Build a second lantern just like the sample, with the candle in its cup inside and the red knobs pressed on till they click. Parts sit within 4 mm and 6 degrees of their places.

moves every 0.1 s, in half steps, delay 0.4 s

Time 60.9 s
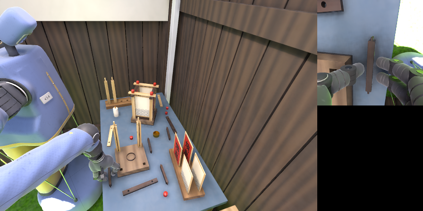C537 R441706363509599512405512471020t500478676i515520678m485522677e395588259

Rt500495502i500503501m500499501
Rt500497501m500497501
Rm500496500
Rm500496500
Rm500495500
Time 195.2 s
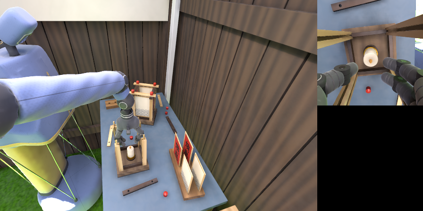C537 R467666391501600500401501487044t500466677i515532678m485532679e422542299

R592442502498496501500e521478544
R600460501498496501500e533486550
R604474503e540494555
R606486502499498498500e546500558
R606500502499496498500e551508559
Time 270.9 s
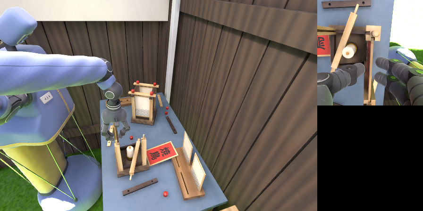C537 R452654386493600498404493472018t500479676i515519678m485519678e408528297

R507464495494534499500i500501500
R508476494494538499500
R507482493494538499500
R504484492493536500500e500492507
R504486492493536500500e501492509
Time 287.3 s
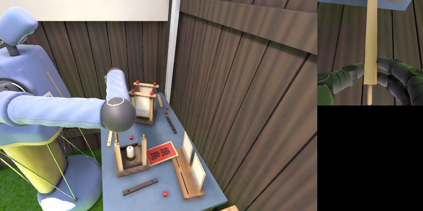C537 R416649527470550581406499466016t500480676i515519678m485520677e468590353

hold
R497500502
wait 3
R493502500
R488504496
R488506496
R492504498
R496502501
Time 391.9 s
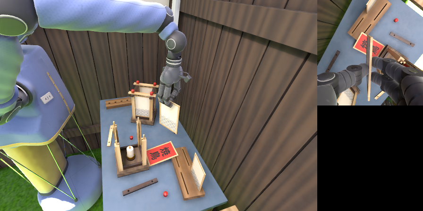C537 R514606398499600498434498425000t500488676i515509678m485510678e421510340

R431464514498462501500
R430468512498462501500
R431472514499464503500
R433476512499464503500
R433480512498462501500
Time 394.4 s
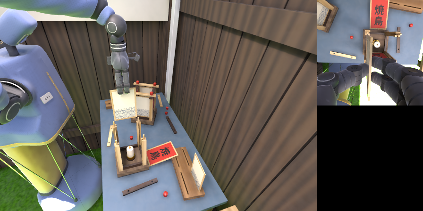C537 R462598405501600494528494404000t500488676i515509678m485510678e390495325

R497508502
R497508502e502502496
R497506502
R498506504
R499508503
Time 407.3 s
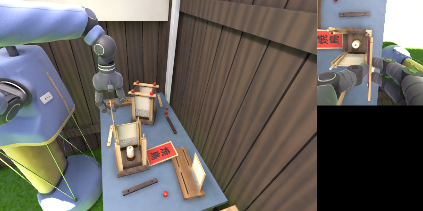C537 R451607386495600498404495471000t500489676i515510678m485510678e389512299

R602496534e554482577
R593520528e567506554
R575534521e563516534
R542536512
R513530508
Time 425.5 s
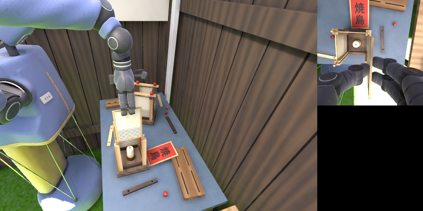C537 R471603375502600495527495404000t500489677i515510679m485511678e384501309

R495502503
R497500502
hold
hold
hold
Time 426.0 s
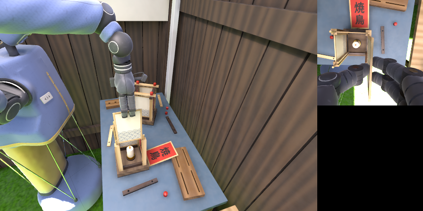C537 R471606375502600495527495404000t500489677i515510679m485511678e387505306

R499500503
R501502502
R501502502
R498502501
R497502502
R497504502
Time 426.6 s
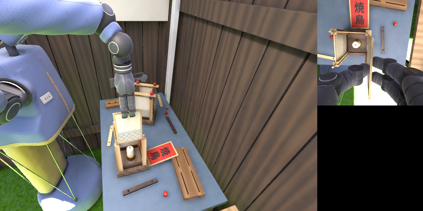C537 R471606375502600495527495404000t500489677i515510679m485511678e387505306

R498504504
R498504504
R497506502
R497504502
hold
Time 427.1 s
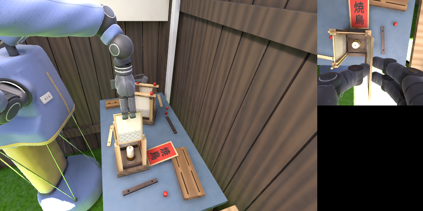C537 R472608375502600495527495404000t500489677i515510679m485511678e388506306

R498498504
hold
hold
R497512502
R497530502
R497546502i500491497
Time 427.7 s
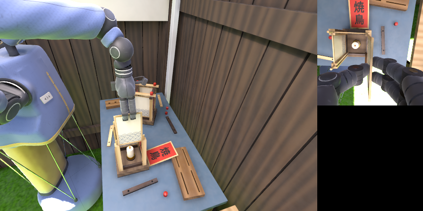C537 R472610375502600495527495404000t500489677i515510679m485511678e389507305

R497554502
R498558504e521526485
R498558504e522524487
R498558504e524528486
R498560504e535548473
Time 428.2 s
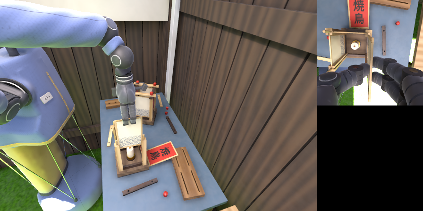C537 R472617375501600495527495404000t500490677i515511679m485511678e392510303

R497560502e539562465
R497560499
R498560501
R498556504
R495550503
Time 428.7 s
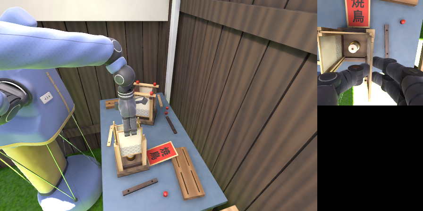C537 R472634375502600495527495404000t500489677i515511679m485511678e399517300

R496542501
R498528501
R498516501
R498506504
hold
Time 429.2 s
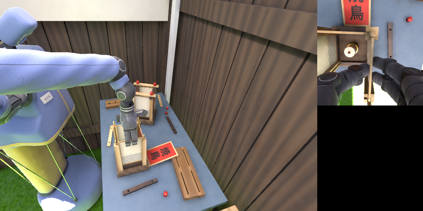C537 R471650375502600495528495404000t500489677i515511679m485511678e407528297

hold
R498500501
Re499500498
hold
R497498502
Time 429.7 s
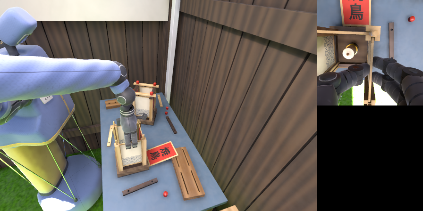C537 R471654375502600496528495404000t500490677i515511679m485511678e409530296

hold
hold
hold
hold
hold
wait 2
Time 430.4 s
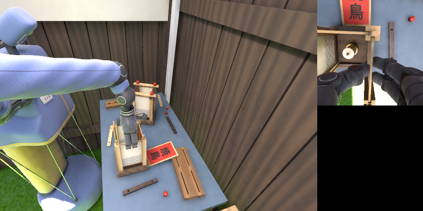C537 R471654375502600496528495404000t500489677i515511679m485512678e409529297

Rt500509496i500493497m500493497
Rt500503499i500498499m500498499
Rt500499500i500501500m500501500
Rt500498500i500502500m500502500
Rt500496500i500503500m500503500
Rt500495500i500505500m500504500
Rt500491500i500508500m500508500
Ri500506500m500505500
Rt500496499i500503499
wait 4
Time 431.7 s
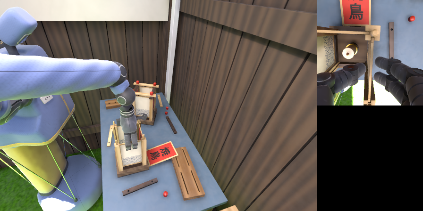C537 R471654375502600496528495404017t500480677i515519679m485519678e409530297

R498494501
R498486501e501494497
R498476504e501484497
R498466504e502474496
R497460502e502466496
R498452501e499460496
R498444501e497460495
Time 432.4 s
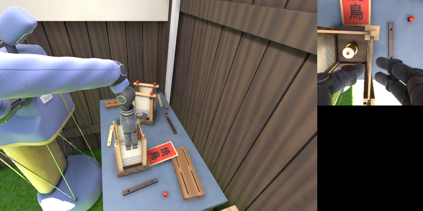C537 R471652375502600496528495404018t500479676i515520678m485520678e409529297

R497448502e498462497
R498456504e501464497
R499458503e502464499
R499458503e502466496
R497458502e501466494
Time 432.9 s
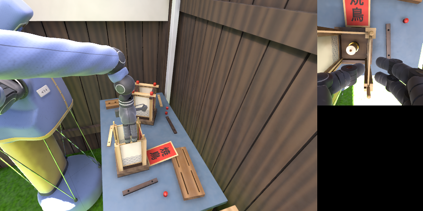C537 R471640375502600496527495404018t500479676i515520678m485520678e408518296

R497460502e502464496
R497456502e501462497
R497454502e501462497
R497454502e499464496
R499458503e502466496
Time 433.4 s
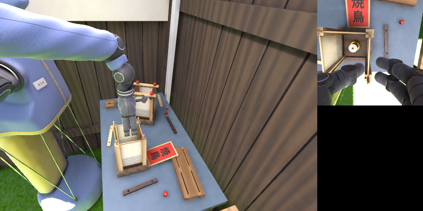C537 R471629375502600496528495404018t500479676i515520678m485520678e408507297

R499458503e502466496
R497458502e502464496
R497456502e499462496
R497456502e501464497
R498456504e501466497
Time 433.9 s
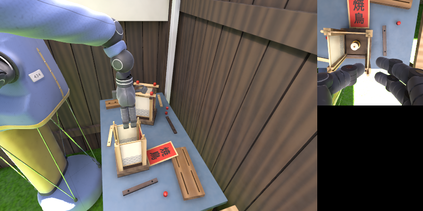C537 R472618375502600496528495404018t500479676i515520678m485520678e408496297

R498460504e502468496
R497460502e502466496
R498458501e501464494
R498458501e502464496
R497466502e505468497
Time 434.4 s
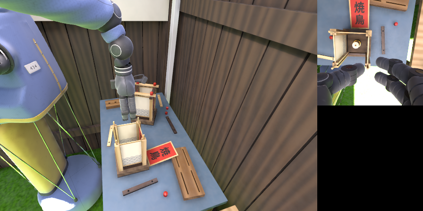C537 R471607375502600496528495404018t500479676i515520678m485520678e408484297

R498476504e505478497
R498488504e502492496
hold
hold
hold
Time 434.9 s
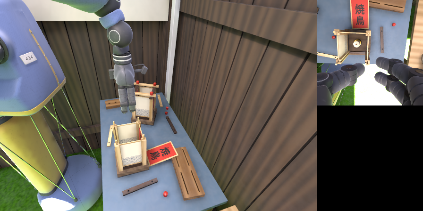C537 R471597375502600496528495404018t500479676i515520678m485520678e409474297

hold
B499502506
B498507521
B496512538
B494516549
B494518553
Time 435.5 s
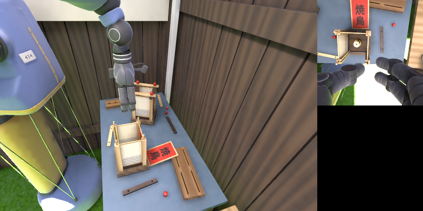C537 R472597375502600496528495404018t500479676i515520678m485520678e409472297

B495516547
B496511533
hold
hold
hold
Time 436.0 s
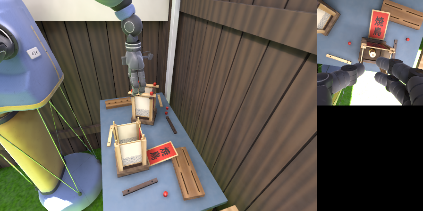C537 R477596410502600496543495410018t500479676i515520678m485520678e426472319

hold
hold
hold
hold
R496496498
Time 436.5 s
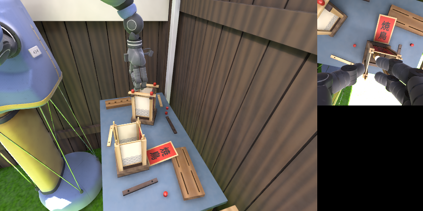C537 R478597416503600496546496411018t500479676i515520678m485520678e432472327

hold
hold
R504492502500506500500t500495500i500505500m500505500
R512492504500514500500t500490500i500510500m500510500
R523510501500524500500
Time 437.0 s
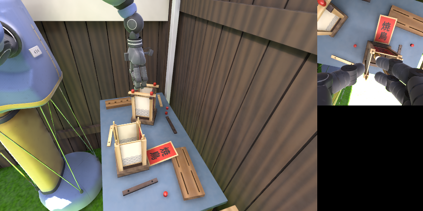C537 R477596417503600496546495411018t500479676i515520678m485520678e432472328

R532530500500532500500
R537546497500536500500e541558493
R537552497502536499500e544570489
R537558497502536499500
R533556499502536499500
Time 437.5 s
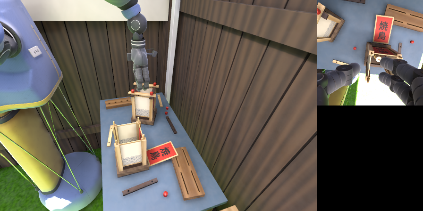C537 R481598417502600496534496406036t500470676i515528678m485528678e433473328

R533558499500536500500
R533562499500536500500
R536564499498536501500
R538564498498536504500e537542525
R536562499497534507500
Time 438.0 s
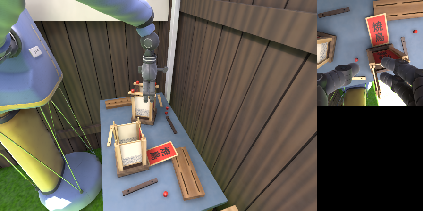C537 R492613415499600497499497400038t500469676i515529678m485529678e444487329

R536562499496534508500
R533564499492534510500
R533562499492532510500
R534562500490532510500
R533564499488532511500e542552561
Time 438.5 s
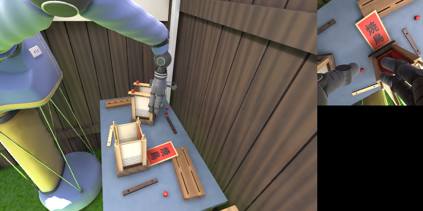C537 R503632415492600495466493406038t500469676i515529678m485529678e454498335

R533564499488532511500e541554566
R533564499488532511500
R533566499486530512500
R533568499485530510500
R533570502482530510500
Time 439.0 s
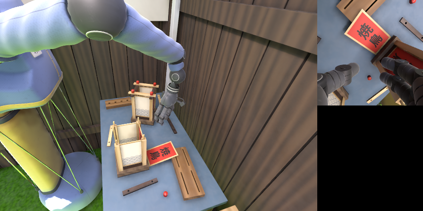C537 R513650414479597491441479422038t500469676i515529678m485529678e465512349

R532574500482530510500e533576604
R534578500481528508500e528582610
R535580498482528505500
R530584498483526504500
R524580500486522500500
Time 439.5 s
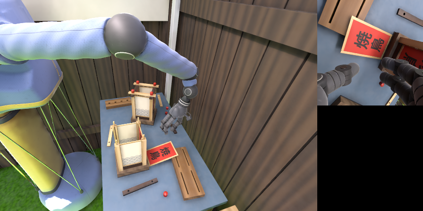C537 R522670413463592486424462447038t500469676i515530678m485529678e475530368

R513562501492512498500
R502540499496504498500
R497516499
R496502501499500498500
hold
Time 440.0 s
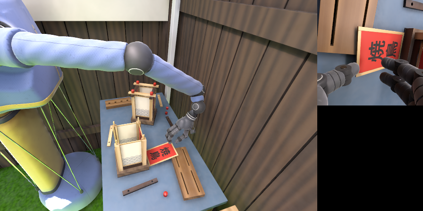C537 R531692413454587483417451472038t500469676i515530678m485529678e480555394

hold
R494506502
R488516501
R486520500
R486518500
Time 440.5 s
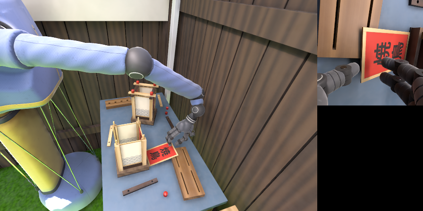C537 R531696413455587483417452474038t500469676i515530678m485529678e479561398

R483516500
R481512496
R479508495
R482506495
R489502498
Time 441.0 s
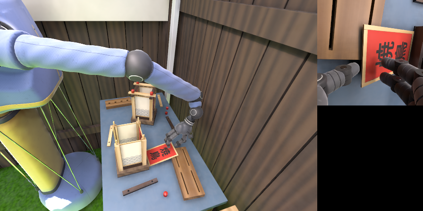C537 R529701413455587483417452474038t500469676i515530678m485529678e479563397

hold
hold
hold
Rt500504500i500495500m500494500
hold
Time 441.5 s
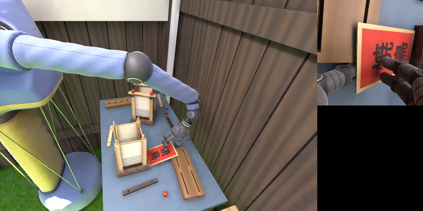C537 R526703412455587483417452474038t500469676i515530678m485529678e479563392

Rt500504500i500495500m500494500
Rt500504501i500495500m500494500
Rt500504501i500495500m500494500
Rt500505500i500495500m500494500
Rt500500499i500495500m500500499
Rt500499499i500499500
Rt500505498i500498499m500495498
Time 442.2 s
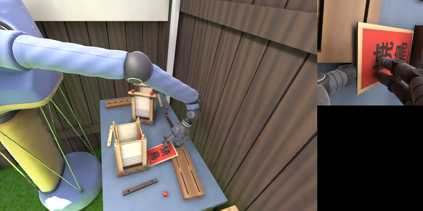C537 R526703412455587483417452474027t500473676i515524678m485523678e479563392

Rt500509498i500496498m500493499
Rt500509498
hold
Ri500496499
hold
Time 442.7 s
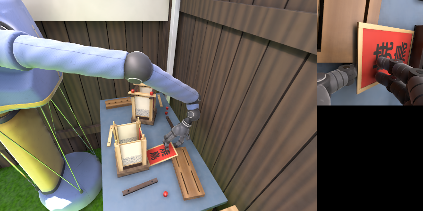C537 R526703412455587483417451474023t500475677i515520678m485521678e479563393

hold
R494492499t500509497i500495498m500492497
R493484500
R493480500
R492480498i500496499m500493498
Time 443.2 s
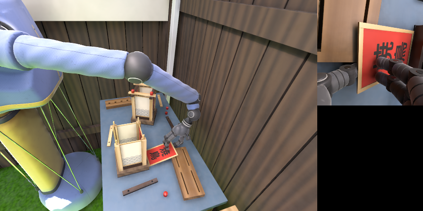C537 R526703412454587483417451473022t500476677i515520678m485521679e479564394

R492480498
R492480498499500498500
R492480498
R492480498
R490478500t500504499i500497499
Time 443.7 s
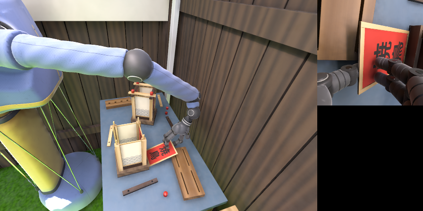C537 R525699411454587483417451474016t500479676i515517677m485518677e479560391

R489474498m500495499
R486470497i500497500
R482468495
R479462495t500502500i500498500m500497499
R477458494t500503500m500497499
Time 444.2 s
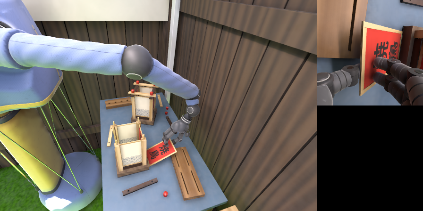C537 R523695411455587482417451474010t500483675i515515676m485516677e479556387

R474458494
R474458494t500503500i500498500m500497500
R471460493e495472479
R470462492t500503500i500497500m500497500e494472477
R470468492t500503499i500497499m500497499
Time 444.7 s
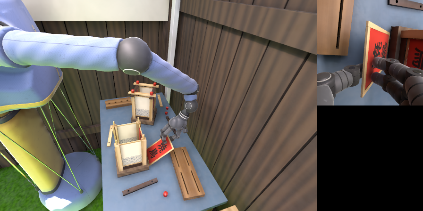C537 R519685409455588482416452474005t500485675i515513676m485512676e478547379

R470476492t500503499i500496499m500497499
R474482494t500503499i500496499m500496499
R481486496
R490490500t500503499
Ri500496499
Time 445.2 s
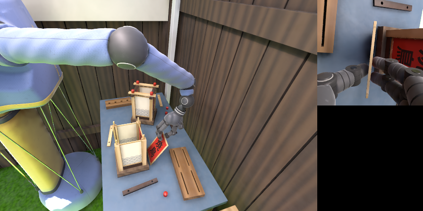C537 R511676407455588482416452474001t500487675i515512677m485510677e476538369

R496496501t500504499
hold
Rt500505499i500495498m500496499
R501490502t500509496i500492496m500493497
R501482502m500492497
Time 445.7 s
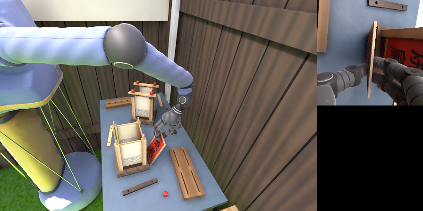C537 R508674406455588482417452474001t500487675i515510677m485510677e475536365

R499474503t500510496i500491496m500491497
R497468502502500496500
R490454500504500488500
R479436495504498481500i500491496
R472416495506498474500e459436414
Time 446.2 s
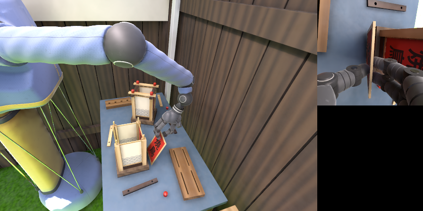C537 R509672406455588482417452474000t500488675i515510676m485510677e475535365

R469402494508498470500e446428401
R468394496510498469500
R468392496508498470500
R472390495506500474500
R476390497505500482500e446452440
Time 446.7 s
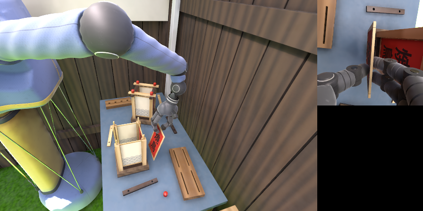C537 R505656405471595485410468471000t500488675i515510676m485509678e468522349

R480390499503500491500e456448465
R482390498e464450479
R473392497e466454482
R460396491e462456480
R443404488
